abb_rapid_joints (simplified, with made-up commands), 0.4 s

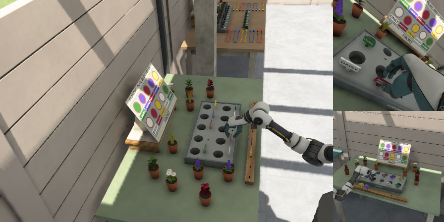R joints 33 31 89 37 -74 -7, 602 -400 56, 16 3 -99, 98 12 16, 16, tips 15 31 124, 24 62 125, 7 62 125, -10 41 61, -22 39 55. Torso joints 342. Base. Camera 321 772 1161, 39 -69 -61, -90 -43 -9
MoveAbsJ [33.1,30.9,89.5,36.5,-74.4,-6.6], v10, fine, tool0;
g_MoveTo 15.8;
Set_thumb [15.4,31.4,124.0];
Set_index [24.2,62.1,125.5];
Set_middle [6.7,62.3,124.8];
Set_ring [-10.3,41.5,60.6];
Set_little [-21.8,39.3,54.8];
Set_torso [342.5];
Set_base [0.0,0.0,0.0];

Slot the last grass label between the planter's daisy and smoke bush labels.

MoveAbsJ [28.7,29.6,103.2,29.4,-86.9,-4.2], v150, fine, tool0;
g_MoveTo 16.4;
Set_thumb [15.5,31.5,124.0];
Set_index [24.2,62.5,125.5];
Set_middle [6.7,62.5,124.8];
Set_ring [-10.3,39.4,64.4];
Set_little [-21.6,39.1,59.2];
Set_base [0.0,-0.1,0.0];
